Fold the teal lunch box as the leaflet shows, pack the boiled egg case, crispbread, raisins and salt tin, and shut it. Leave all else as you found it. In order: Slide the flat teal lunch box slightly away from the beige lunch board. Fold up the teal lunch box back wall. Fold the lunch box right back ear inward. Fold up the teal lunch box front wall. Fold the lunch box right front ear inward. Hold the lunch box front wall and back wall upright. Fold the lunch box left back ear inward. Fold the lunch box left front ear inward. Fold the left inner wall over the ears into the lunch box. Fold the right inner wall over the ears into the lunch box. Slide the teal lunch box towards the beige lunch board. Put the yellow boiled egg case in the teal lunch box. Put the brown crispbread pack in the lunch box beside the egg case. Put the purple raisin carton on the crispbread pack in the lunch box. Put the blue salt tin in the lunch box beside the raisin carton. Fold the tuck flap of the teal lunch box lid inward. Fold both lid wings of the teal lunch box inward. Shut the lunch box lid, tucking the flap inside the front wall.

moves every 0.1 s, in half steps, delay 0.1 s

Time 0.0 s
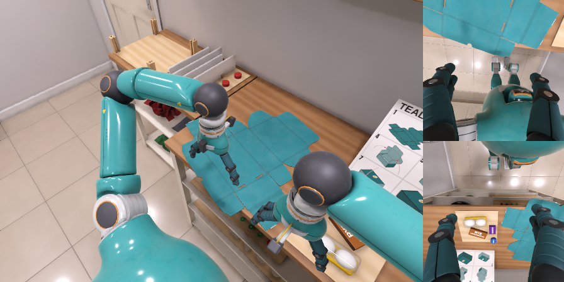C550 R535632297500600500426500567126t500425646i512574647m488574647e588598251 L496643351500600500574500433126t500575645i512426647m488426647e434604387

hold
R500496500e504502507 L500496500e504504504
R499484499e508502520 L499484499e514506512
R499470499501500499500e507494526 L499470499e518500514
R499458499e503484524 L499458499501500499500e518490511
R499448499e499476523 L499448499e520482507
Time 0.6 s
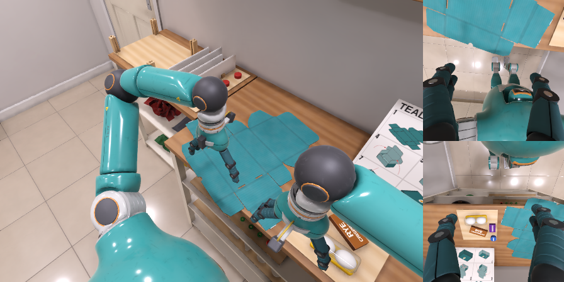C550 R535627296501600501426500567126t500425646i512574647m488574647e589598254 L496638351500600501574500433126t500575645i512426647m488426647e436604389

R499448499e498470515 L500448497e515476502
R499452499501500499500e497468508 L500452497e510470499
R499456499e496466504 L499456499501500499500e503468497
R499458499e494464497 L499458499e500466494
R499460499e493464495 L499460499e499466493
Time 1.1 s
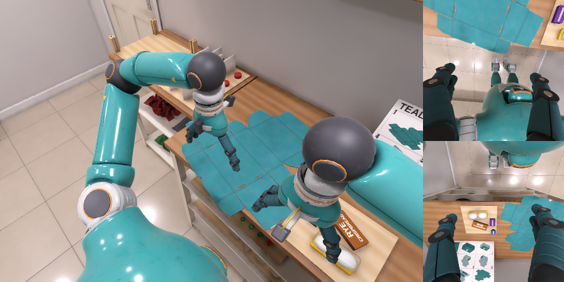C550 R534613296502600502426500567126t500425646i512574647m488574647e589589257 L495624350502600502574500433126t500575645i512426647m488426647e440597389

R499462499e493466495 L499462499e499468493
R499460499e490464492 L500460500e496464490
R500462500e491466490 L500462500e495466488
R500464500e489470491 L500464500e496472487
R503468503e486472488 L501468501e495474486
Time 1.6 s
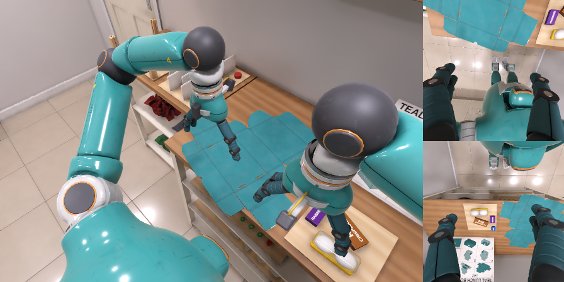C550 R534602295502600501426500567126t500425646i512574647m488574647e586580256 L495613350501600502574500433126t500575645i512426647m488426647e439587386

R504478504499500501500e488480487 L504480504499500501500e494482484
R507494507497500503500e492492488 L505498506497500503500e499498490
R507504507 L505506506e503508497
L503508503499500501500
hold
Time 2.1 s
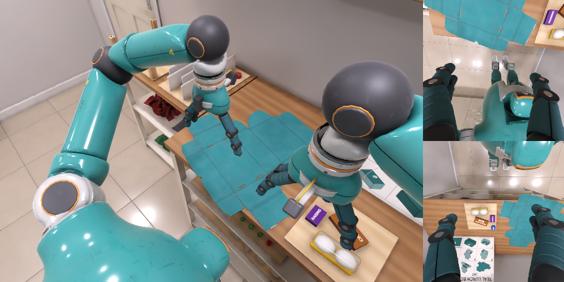C550 R535599297500600500426500567126t500425646i512574647m488574647e584575252 L496611351500600500574500433126t500575645i512426647m488426647e438585384

hold
hold
R499496499500500500500 B500501500
B500504500
B500507499
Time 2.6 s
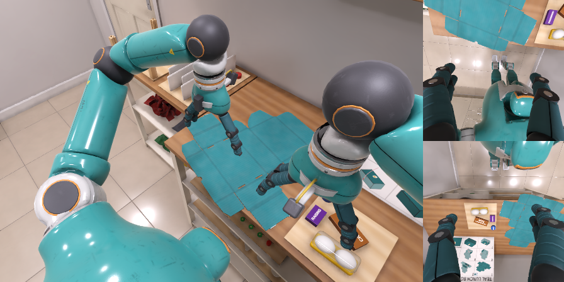C550 R535598297500600500426500567126t500425646i512574647m488574647e584576253 L496610351500600500574500433126t500575645i512426647m488426647e438585384

R496498501 B500511498
B500516498
B500520498
B501523497
B501525496
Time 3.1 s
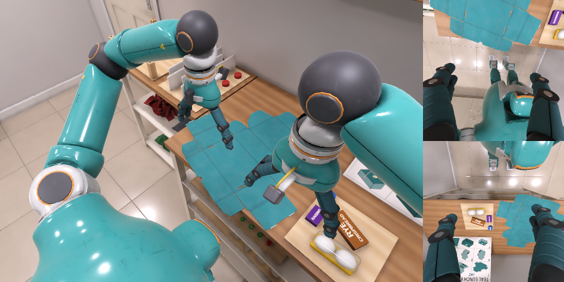C550 R529598302500600500426500567126t500425646i512574647m488574647e579576257 L491610356500600500574500432126t500575645i512426647m488426647e434585389

B501528496
B500531496
B500533496
B501535496
B501536495
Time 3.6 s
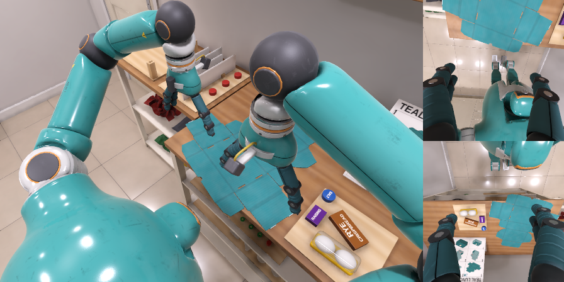C550 R517598312500600500427500568126t500425646i512574647m488574647e567576266 L480610367500600500573500431126t500575645i512426647m488426647e424585400

B501537495
B501537495
B501537495
B501537495
B501537495
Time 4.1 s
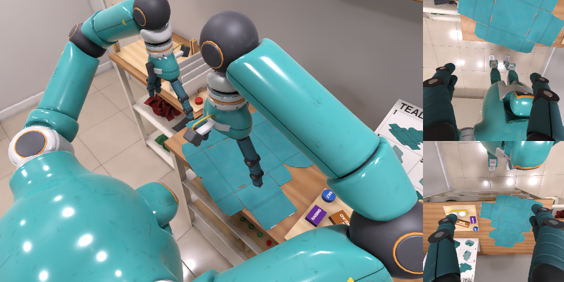C550 R504598326500600500428500570126t500425646i512574647m488574647e552576278 L467610382500600500571500430126t500575645i512426647m488426647e412585415

B500536496
B500534496
B501532496
B501529496
B501526496
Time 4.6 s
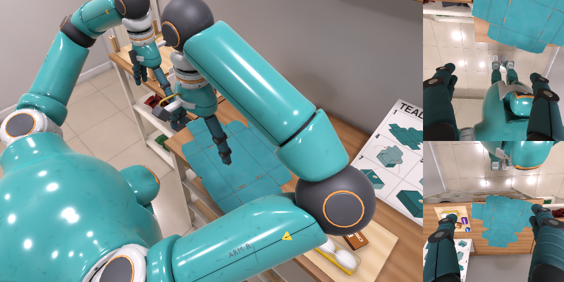C550 R490598338500600500430500571126t500425646i512574647m488574647e538575290 L455610395500600500570500429126t500575645i512426647m488426647e400585429

B500523497
B500521498
B500517498
B500513498
B500509498
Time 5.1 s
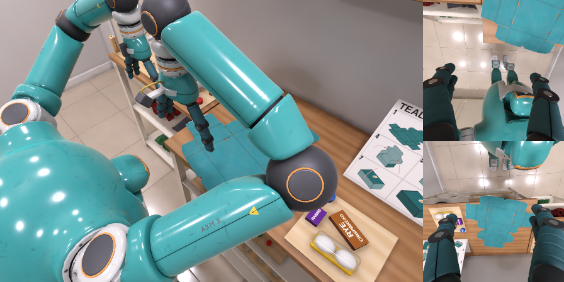C550 R483598346500600500430500572126t500425646i512574647m488574647e529575298 L447610403500600500569500428126t500575645i512426647m488426647e393585439

B500506499
hold
hold
hold
hold
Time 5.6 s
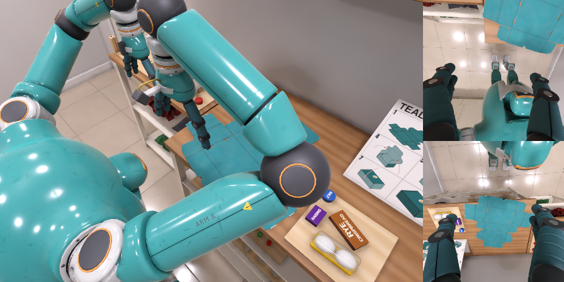C550 R482598347500600500431500572126t500425646i512574647m488574647e527575300 L446610404500600500569500428126t500575645i512426647m488426647e391585441

hold
hold
R516516507502508507500t500505500i500495500m500495500e509510479 L511544494479496496500e472518512
R534530513503516517500e522526463 L524586489456490491500e454552525
R543536516505518521500t500504500i500496500m500496500 L525598488449484487500e450578530
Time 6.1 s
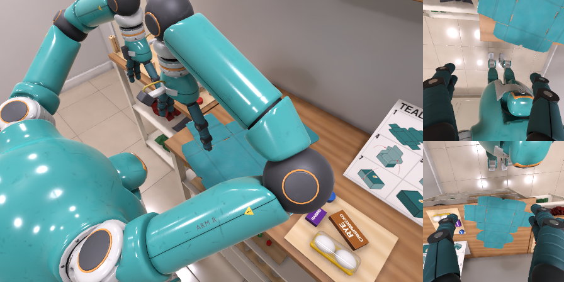C550 R484601348496600501434497575125t500428646i512571647m488571647e528576298 L448616402502599489571491430126t500575645i512426647m488426647e389586441

R541536517503518520500t500504500i500496500m500496500 L524592487450482486500e450582524
R539534515505520518500i500496500m500496500 L519582485453480486500
R537536513505520518500t500503500i500496500m500496500 L517580485453476486500
R540536513505518518500t500503500i500496500m500496500 L517572488456472486500
R540536516505518518500i500496500m500496500 L518566492459470486500
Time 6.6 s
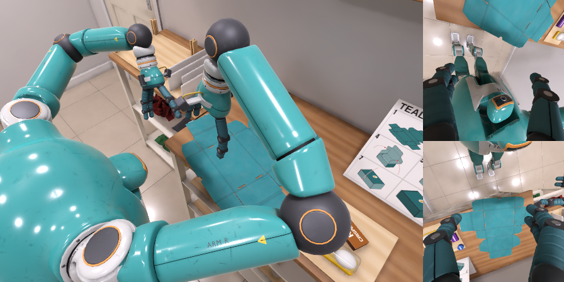C550 R495611352478597507450483585113t500434646i512564647m488564647e534587288 L455640398521583449578454458126t500575645i512426647m488426647e375607447

R540536516505518518500t500503499i500496499m500496499 L518560495460468484500
R539536515503518520500t500503499i500497499m500497499 L514554497461466485500
R539536515503518520500t500503500i500496500m500496500 L514548502463462487500
R539536515506520520500t500503500i500495500m500495500 L516544507466460487500
R539536515505520518500t500504500i500495500m500495500 L517538511467458488500
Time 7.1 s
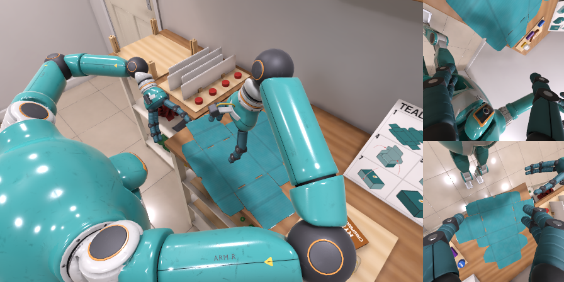C550 R505621356463591516470472591103t500438645i512558647m488558647e537597280 L460655397550556434577436504126t500575645i512426647m488426647e359624446

R540536513505518518500t500504500i500495500m500495500 L517530514469458490500
R539536515505518518500t500504500i500495500m500495500 L517526519470456491500
R539536515505518518500t500503500i500495500m500495500 L520524522472456492500
R539536515503518520500t500504500i500495500m500495500 L522518526473454494500
R540538513503518520500t500504500i500495500m500495500 L525516529472454495500
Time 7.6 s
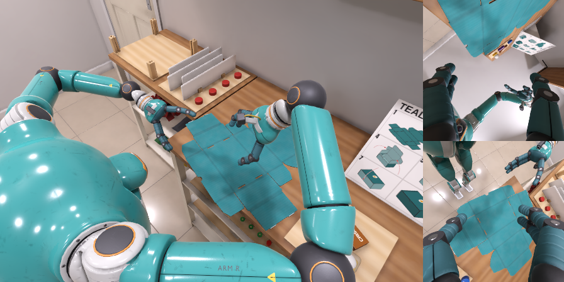C550 R516631361450582528493464593089t500444645i512550646m488550646e538605274 L466662402579533448559438552126t500575645i512426647m488426647e347634441

R539538515505518518500t500504500i500495500m500495500 L528512532473454496500
R539536515505520518500t500504500i500495500m500495500e500522489 L532510530472456498500
R539536515505520518500t500504500i500495500m500495500e498522490 L535506530472456501500
R540538513505518518500t500505500i500495500m500495500e500526494 L538510530470456505500
R539538515505518518500t500505500i500495500m500495500 L542514529470456508500
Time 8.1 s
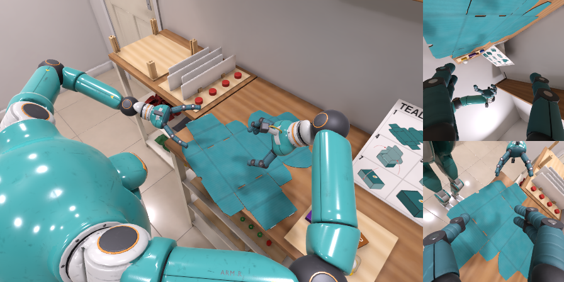C550 R526641365442571540516461591076t500450645i512543646m488543646e538613271 L475664411595521479528457586126t500575645i512426647m488426647e351628443

R539538515503518520500t500504500i500495500m500495500 L544520520471458514500
R539534515506520520500t500504500i500495500m500495500 L548520510471460519500
R539536515506520520500t500504500i500495500m500495500 L552526497474462525500
R539538515503518520500t500505500i500495500m500495500 L553530484480464533500
R539538515503518520500t500505500i500495500m500495500 L550530476483468539500
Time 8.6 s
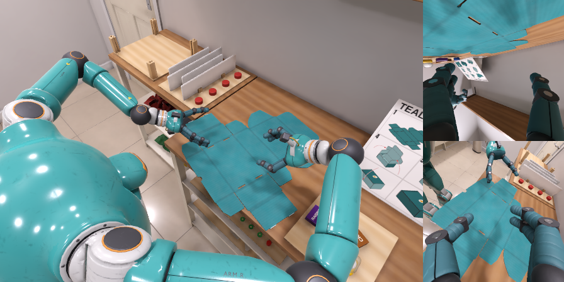C550 R537651369438558554539463584063t500456645i512536646m488536646e538622271 L489670414593535508497484599126t500575645i512426647m488426647e373623447

R537538513505520518500t500505500i500495500m500495500 L545530473488472544500
R537538513505520518500t500505500i500495500m500495500 L539528474496474548500
R537536513505518518500t500505500i500495500m500495500 L531522479501474551500
R539538515503518520500t500505500i500495500m500495500 L525518488503474549500
R539538515503518520500t500505500i500495500m500495500 L523514497501474548500
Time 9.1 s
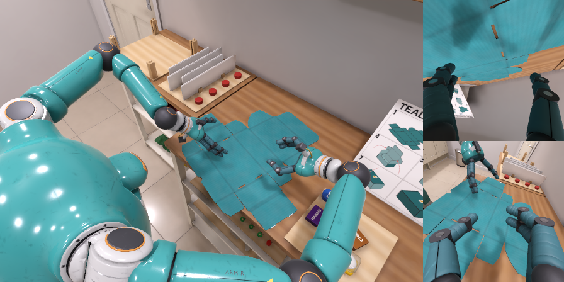C550 R547661373440544567559469574048t500464645i512529647m488529647e537632275 L499678408565571527477484596126t500575645i512426647m488426647e407612441

R536538515505520518500t500505500i500495500m500495500 L521512504496472548500
R536534515505520518500t500505500i500495500m500495500 L523510505487472543500
R539536515505518518500t500505500i500495500m500495500e488542530 L521510504478472540500
R537538516505518518500t500505500i500495500m500495500e484546537 L521512501470472535500
R534538513503518517500t500505500i500495500m500495500e484538534 L520514497464472529500
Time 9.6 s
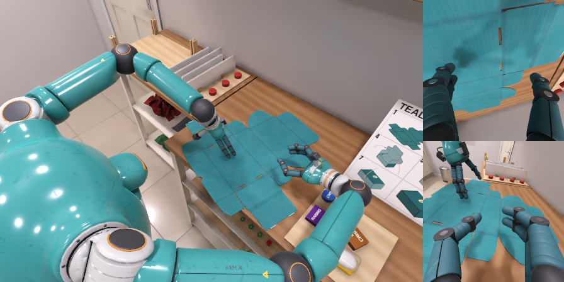C550 R558671377446530578576479561034t500471645i512522647m488522647e534642282 L505682409523593529461482590126t500575645i512426647m488426647e428607428

R520520508502512510500t500505500i500495500m500495500e491520521 L518512492460474525500
R506508503t500505500i500495500m500495500e496508507 L514514488459478519500
Rt500505500i500495500m500495500 L508508491475486509500
R500500500500500500500t500505500i500495500m500495500 L501504499492496503500
Rt500505500i500495500m500495500
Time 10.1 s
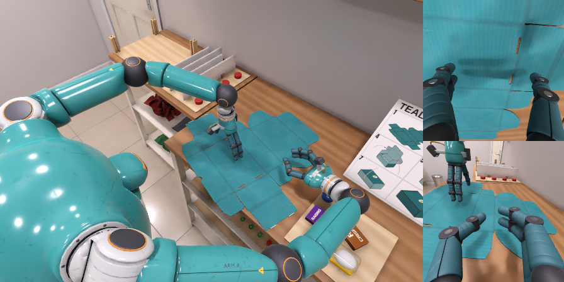C550 R561675379450526582582483555019t500479645i512515647m488515647e532647287 L508685406503600501447500585126t500575645i512426647m488426647e435614421

Rt500505500i500495500m500495500
Rt500505500i500495500m500495500
Rt500505500i500495500m500495500
Rt500505500i500495500m500495500
Rt500505500i500495500m500495500e493516504
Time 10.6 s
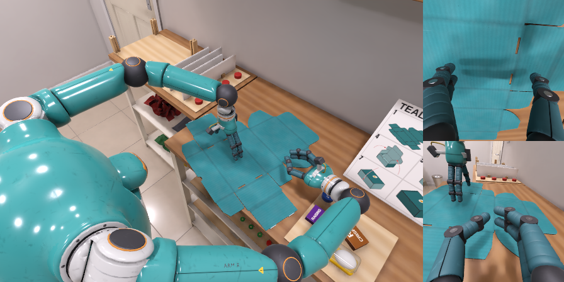C550 R561675379450526582582483555004t500486645i512508647m488508647e532647287 L508685407503600502447500585126t500575645i512426647m488426647e435615421

Rt500505500i500497500m500497500e489526509
Rt500505500e489526512
Rt500505500e488522513
Rt500505498i500495498m500495498e488520516
Rt500514492i500488494m500488494e488518516
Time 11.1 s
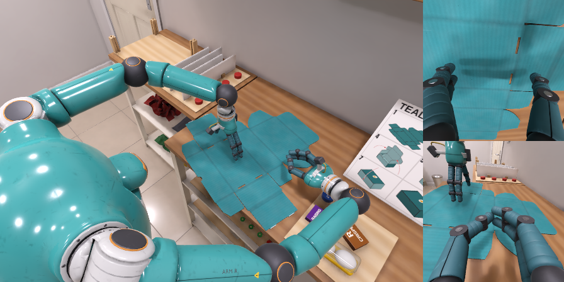C550 R561675379449526582582483555000t500493646i512504647m488504647e529652289 L508685407503600502447500585126t500575645i512426647m488426647e435615422

R500500500t500516491i500486493m500486493e488518519
R501500499t500512493i500490495m500490495e488518519
Rt500505498i500496498m500496498e488516519
Rt500499500i500501500m500501500e488514522
Rt500499500e489510520
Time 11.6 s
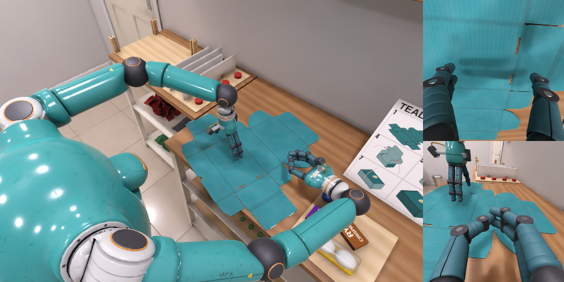C550 R561675379449526582582483555000t500495644i512502646m488502646e526657294 L508685407503600502447500585126t500575645i512426647m488426647e435615422

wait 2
R500500500
Ri500499500m500499500
Rt500501500
L503510500
L507528498
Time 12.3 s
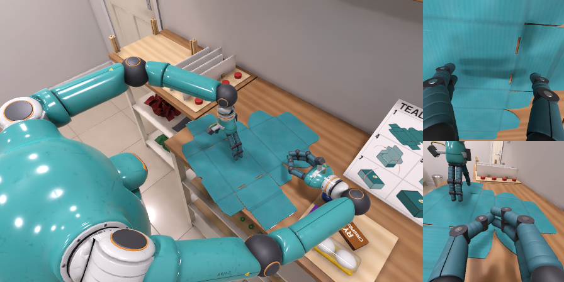C550 R561675379449526582582483555000t500494644i512503646m488503646e525659297 L508685407503600502447500585126t500575645i512426647m488426647e435615422

L507538498
L503530500
L500518500
hold
hold
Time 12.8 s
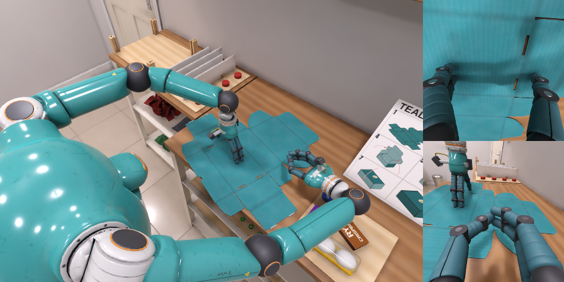C550 R561675379449526582581483555000t500494645i512503646m488503646e525658296 L509691406504600501447501585126t500575645i512426646m488426647e436619420

hold
hold
R500502500 L487508493501494501500
R500504500 L476508488501490501500
R500506500 L469508487503490503500
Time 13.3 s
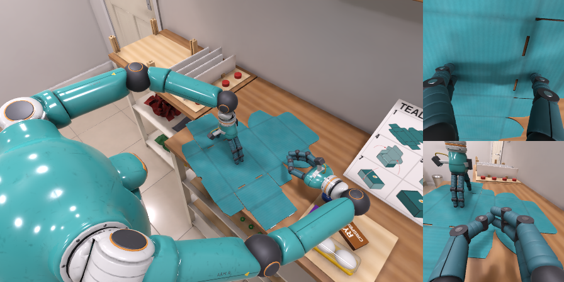C550 R561675379449526582582483555000t500494645i512503646m488503646e524659296 L509692406504600501446501584126t500575645i512425646m488426646e435619421

R499504501 L466508487503490503500i500502501
R499504501 L466508484500490503500m500502501e485492516
R500506500 L466508484500490503500e485490513
R500506500 L466506484500490503500i500504502
R499504501 L464506485501490501500t500499501m500504502
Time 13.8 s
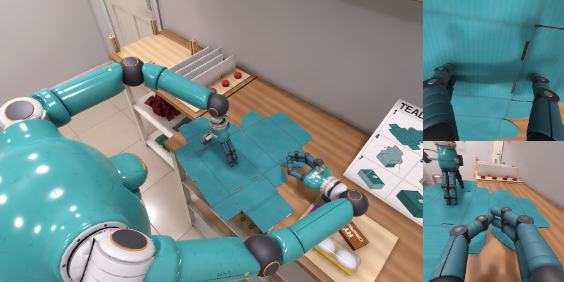C550 R561677379449526582582483555000t500494645i512503646m488503646e524659297 L501692402504600502438501578126t500576645i512424646m488424646e431617426

R499508501 L464508485501490501500i500504502
R500506500 L467508485500490503500t500498501i500505502
R500506500 L467508485500490503500m500504501
R500506500 L464508485502490504500i500505502
R497506500 L464506485502490504500
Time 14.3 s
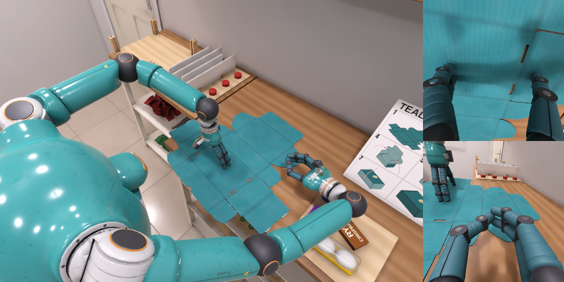C550 R561679379449526582582483555000t500494645i512503646m488503646e524659297 L493691398504600502430501572126t500576646i512425646m488425647e426615429

R497504500 L466506487500490503500i500506502
R500502500 L477508492t500498500
hold
hold
Li500506502
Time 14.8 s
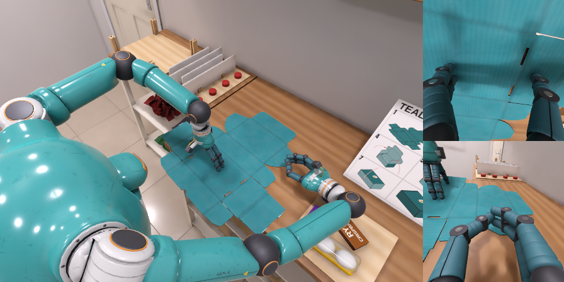C550 R560680379449526582581483556000t500494645i512503646m488503646e524659297 L487692396504600502426501567126t500575645i512425646m488426647e423615431

hold
L494508497503496503500
L493508496503494503500t500498501m500502501
L493508496500492503500i500507502
L493508496500492503500
L493506496502492504500t500499501
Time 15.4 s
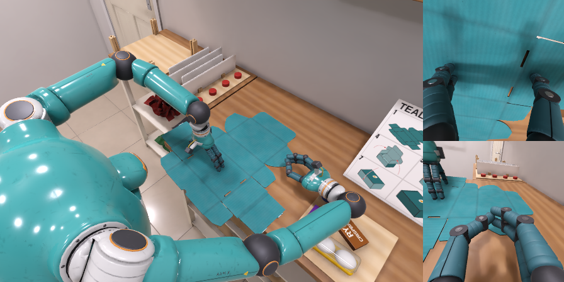C550 R560680379449526582581483556000t500494645i512503646m488503646e524659297 L487692395504600502423502564126t500575645i512426646m488426647e423615431

L491506497502494504500
L491506497
L493506499501498501500
Li500505503
hold
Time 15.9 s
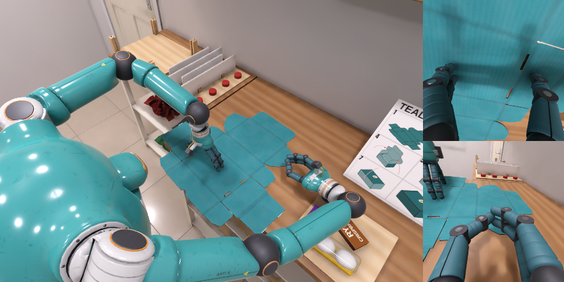C550 R560680379449526582581483555000t500494645i512503646m488503646e524659297 L486691394503600502421501561126t500575646i512427646m488426647e423615431

hold
L496508499500496503500
L496508496502490504500m500501500
L496506496503488503500i500504501
L496506496501490501500t500500499
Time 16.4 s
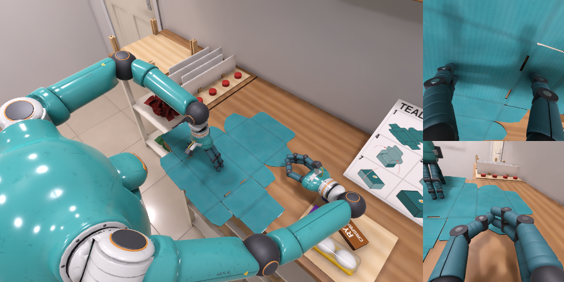C550 R560680379449526582581483555000t500494645i512503646m488503646e524659297 L486691394503600502419501558126t500574646i512427647m488427647e423615431

Lt500500499i500503501m500499500
L497506500502496504500i500502501
hold
L500506500t500500501
hold
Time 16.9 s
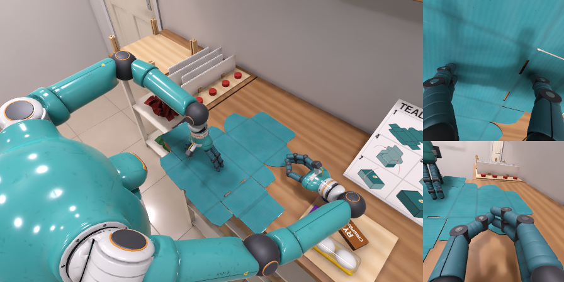C550 R560680379449526582581483556000t500494645i512503646m488503646e524659297 L485691393503600502416501554126t500574645i512427647m488426647e423615431

L499506499503496503500i500501500
L497506497503490503500
L498506496503488503500
L498504496501490501500
Lt500500499i500499500
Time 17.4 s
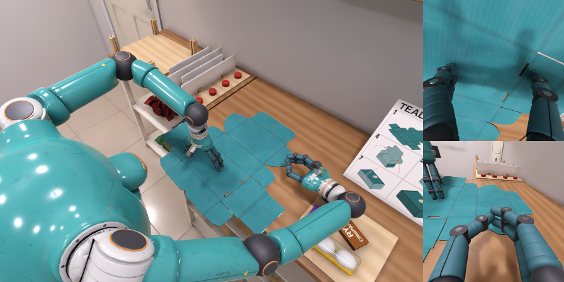C550 R560680379449526582581483555000t500494645i512503646m488503646e524659297 L485691392503600502413501550126t500575646i512428647m488426647e424615431

L500504500503496503500
Li500498500
Li500498499
R500502500 L500502503
R498504493500504500500 L500490503t500500501i500498499e504486498
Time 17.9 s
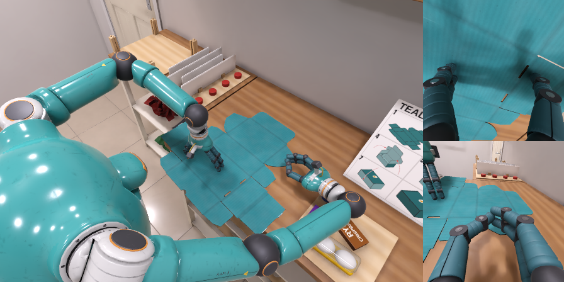C550 R560680379449526582581483556000t500494645i512503646m488503646e524659297 L485691392503600503412501548126t500575645i512427647m488426647e424615431

R497504486500508500500 L499476499i500498499e501478499
R495502482500508500500 L481472482501504501500e494480503
R494498483500508500500 L462478470500512500500e489482506
R495504490 L445496459499526501500
L436504451499536501500
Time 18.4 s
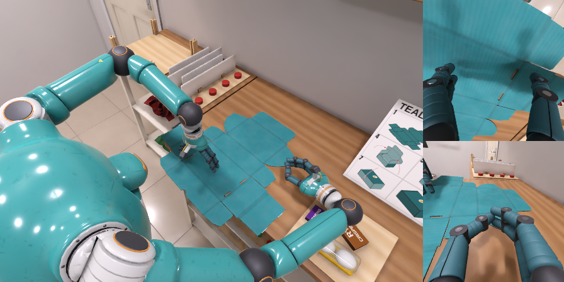C550 R559680375455526585585483550000t500494645i512503646m488503646e520666291 L479686387502600503415500553126t500575646i512425646m488426647e423611432

R500502500 L436510451499538501500i500501501
L444512455500534500500
L465516473500522500500
L488522492
L499524499
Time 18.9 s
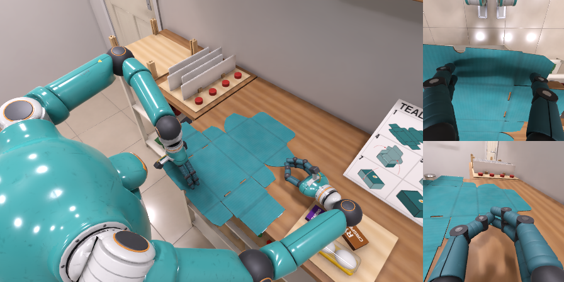C550 R559680375455526585585483550000t500494645i512503646m488503646e520666290 L466689377503600502434500575126t500575646i512426647m488426647e421612433

L500522500
L499520499
L500520500
L501520501
R500500500 L501520501
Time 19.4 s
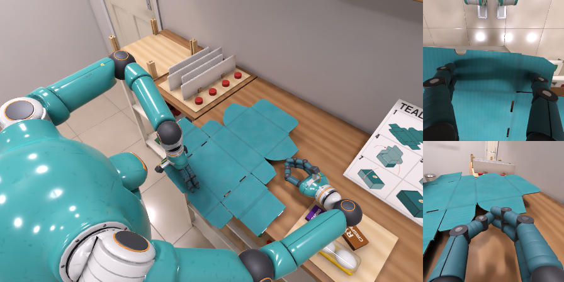C550 R559680375455526585585483550000t500494645i512503646m488503646e520666290 L466695377504600502434501575126t500575646i512426647m488426647e421616433

L501514501
hold
hold
R489514523 Lm500502501
R477530544
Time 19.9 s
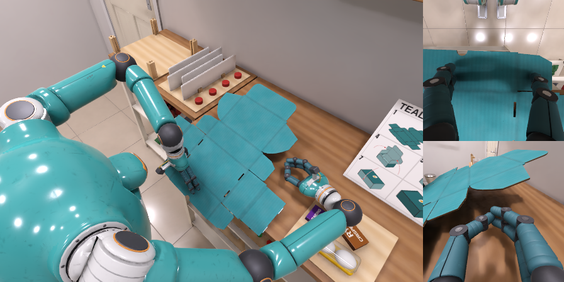C550 R559680376455526585585483550000t500494645i512503646m488503646e520666290 L466697377503600502434501575126t500575646i512426647m488425646e421617433

R472536553 Lm500502501
R473532552 Lm500503501
R476528549
R477526544 L500500500
R478522540 L500492500
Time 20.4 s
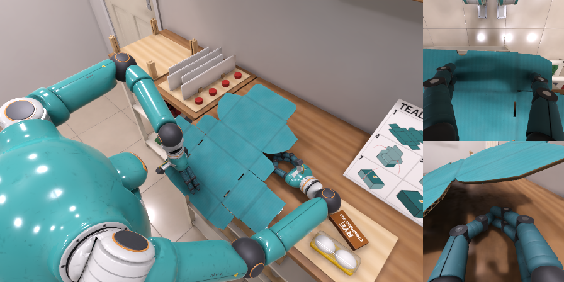C550 R552689389455526585585483550000t500494645i512503646m488503646e516669298 L466697377503600502434501575126t500575646i512426647m488425646e421617433

R483516536 L497486500m500504501
R489508523 L500484500
L503482503501498501500
L509470505503496497500e503472500
L515460514507496490500m500499500
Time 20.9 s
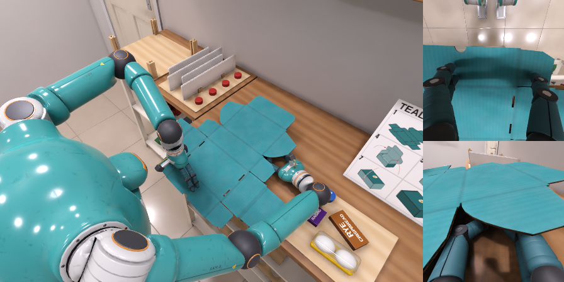C550 R549692396455526585585483550000t500494645i512503646m488503646e514669303 L466692377503600503433500574126t500575646i512426647m488428647e421615433

L522462523511504483500m500498500
L528470532514514477500
L532478539515524473500
L535480544516530468500
L537482546516532466500
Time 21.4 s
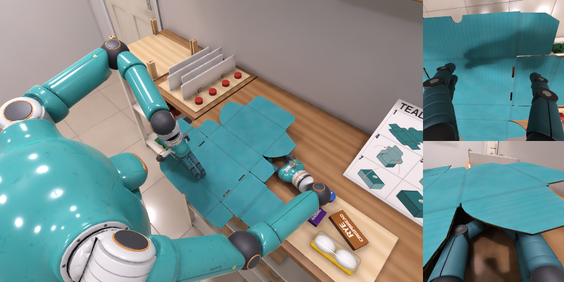C550 R549692396455526585585483550000t500494645i512503646m488503646e514669303 L474683386525596512443504582126t500575646i512426647m488426647e418607435

L535484547517532464500
L529488542517528464500
L522494535517520461500
L508506524517508459500
L495516511516496454500
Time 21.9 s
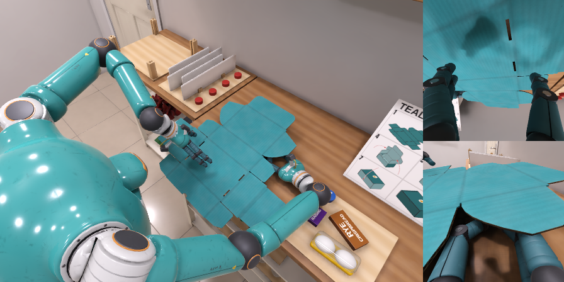C550 R549692396455526585585483550000t500494645i512503646m488503646e514669303 L483680397559578518466504594126t500575646i512426647m488426647e405609442

L492520506512492456500
L493522504509494464500
L497522503507498479500
L500526500
L500528500
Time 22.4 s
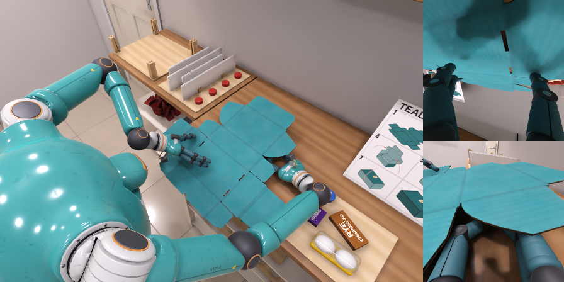C550 R549692396455526585585483550000t500494645i512503646m488503646e514669303 L481685399579556526464507593126t500575646i512426647m488426647e398628443

L500528500
L499526499
L499522499e504510496
Rt500509496i500493497m500493497 L499518499i500500499
Rt500511494i500491495m500491495 Lt500500499
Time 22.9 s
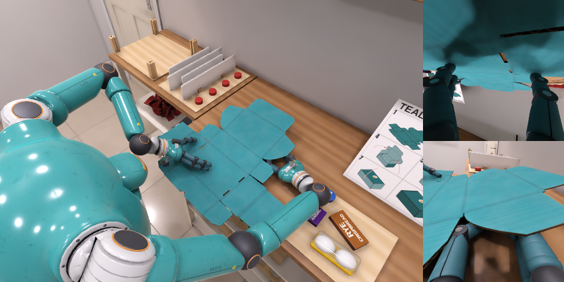C550 R549692395455526585585483550000t500494645i512503646m488503646e514669303 L481690399579555527464507593126t500575646i512426647m488426647e398632442

Rt500513493i500489495m500489495 Li500499499
Rt500515492i500488494m500488494 Lt500499500
Rt500517490i500486493m500486493 Li500499500
Rt500519488i500484491m500484491
R501496501t500521486i500483490m500483490
R501494501t500522485i500482489m500482489
